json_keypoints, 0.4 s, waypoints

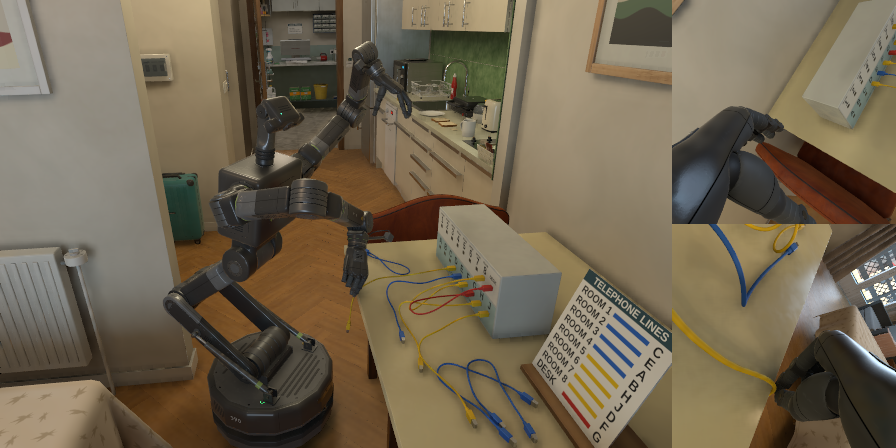R 434 -137 793, -22 -13 -97, 51 -86 0, 0, tips 11 43 124, 18 50 125, 6 45 63, -10 43 56, -22 42 51. L 399 300 1266, 0 0 -100, -100 0 0, 96, tips 15 12 123, 21 -106 124, 4 -106 125, -13 -107 122, -28 -104 102. Base. Camera 886 -1255 1557, -38 83 -40, 91 41 -2
{"right": {"points": [460.2, -121.4, 908.9, 428.7, -128.0, 792.9, 438.9, -145.2, 792.9], "thumb": [11.2, 43.4, 123.6], "index": [17.8, 49.8, 125.2], "middle": [6.4, 44.9, 62.8], "ring": [-10.3, 43.2, 55.8], "little": [-22.2, 41.8, 51.0]}, "left": {"points": [399.4, 300.1, 1385.7, 341.2, 299.9, 1265.8, 457.2, 299.9, 1265.6], "thumb": [15.0, 12.0, 123.1], "index": [21.1, -105.7, 124.2], "middle": [4.0, -106.2, 125.3], "ring": [-12.5, -106.9, 121.5], "little": [-28.1, -104.4, 102.2]}, "base": [0.0, 0.0, 0.000]}

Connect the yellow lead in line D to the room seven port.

{"right": {"points": [404.9, -151.9, 910.7, 401.9, -133.5, 790.9, 419.5, -163.5, 790.9], "thumb": [15.0, 25.4, 124.4], "index": [14.8, 68.5, 125.0], "middle": [6.5, 43.3, 73.2], "ring": [-10.2, 41.2, 63.3], "little": [-21.2, 39.6, 59.2]}, "left": {"points": [398.9, 299.8, 1385.8, 340.8, 299.7, 1265.9, 456.8, 299.7, 1265.8]}, "base": [0.0, 0.1, 0.000]}
